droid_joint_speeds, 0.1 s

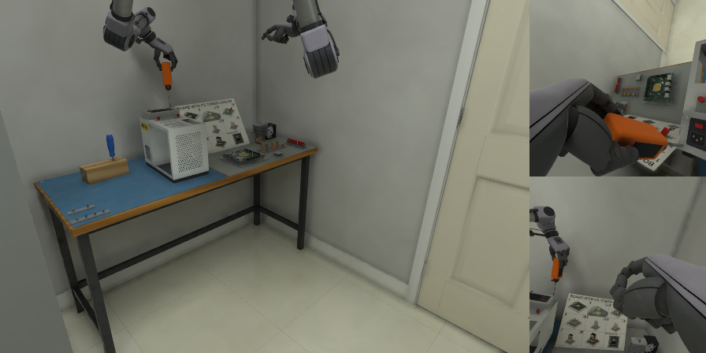R joints -7 21 136 62 -65 -6, 419 -140 1331, 13 60 -79, 75 46 47, 0, tips 33 78 95, 26 110 121, 5 40 64, -11 38 58, -27 36 55. L joints 25 31 84 63 -88 -82, 562 391 1226, 28 7 -96, -20 98 2, 35, tips 21 -20 124, 23 -71 126, 5 -69 125, -12 -43 56, -28 -40 51. Torso joints 802. Base. Camera -1040 -328 1353, 91 13 -38, 14 -99 1

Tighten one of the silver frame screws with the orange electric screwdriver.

[0.00, 0.00, 0.00, 0.00, 0.00, 0.00, 1.00, 0.000, 0.000, 0.000, 0.000, 0.000, 0.000, 0.000, 0.000, 0.000, 0.000, 0.000, 0.000, 0.000, 0.000, 0.000, 0.00, 0.00, 0.00, 0.00, 0.00, 0.00, 0.79, -0.022, 0.006, -0.001, 0.001, 0.012, -0.013, 0.000, -0.010, 0.005, 0.000, 0.000, 0.000, 0.000, 0.000, 0.000, 0.000, 0.000, 0.000, 0.00]
